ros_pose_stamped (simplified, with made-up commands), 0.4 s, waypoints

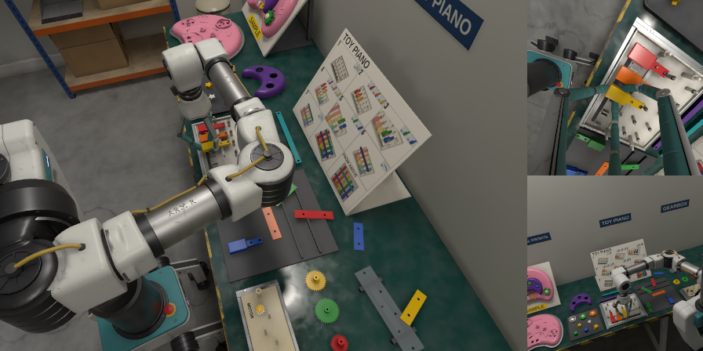R 411 197 38, 2 0 -100, 98 -18 2, 30, tips 0 -21 199, 18 10 199, -19 11 199. Base. Camera 304 -490 812, 22 54 -82, 90 -44 -5
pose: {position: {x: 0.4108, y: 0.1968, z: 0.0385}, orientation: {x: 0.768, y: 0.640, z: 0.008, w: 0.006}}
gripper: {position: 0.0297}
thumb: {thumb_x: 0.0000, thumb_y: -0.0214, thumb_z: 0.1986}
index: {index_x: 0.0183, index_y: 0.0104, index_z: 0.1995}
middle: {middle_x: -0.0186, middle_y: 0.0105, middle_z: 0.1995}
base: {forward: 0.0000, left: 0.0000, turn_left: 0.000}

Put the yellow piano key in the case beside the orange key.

pose: {position: {x: 0.4113, y: 0.1963, z: 0.0324}, orientation: {x: 0.768, y: 0.641, z: 0.007, w: 0.006}}
gripper: {position: 0.0148}
thumb: {thumb_x: 0.0000, thumb_y: -0.0173, thumb_z: 0.1976}
index: {index_x: 0.0117, index_y: 0.0072, index_z: 0.1974}
middle: {middle_x: -0.0113, middle_y: 0.0069, middle_z: 0.1971}
